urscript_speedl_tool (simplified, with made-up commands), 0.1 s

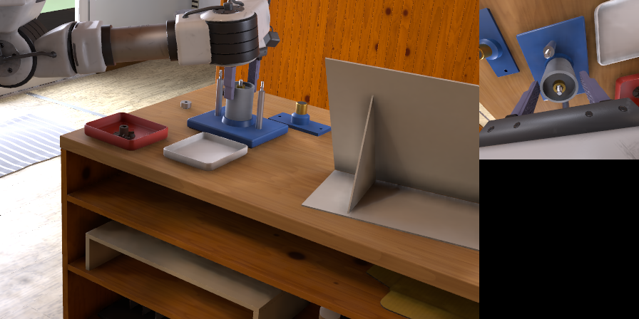R 39 512 1662, -1 100 0, -60 0 -80, 72. Base. Camera 608, 3 38 93, 100 -7 0

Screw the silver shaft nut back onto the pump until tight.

speedl(in_tool([0.001, 0.002, -0.036, 0.00, 0.00, 0.00]), a=5)
rq_move(89)
set_base([0.000, 0.000, 0.00])
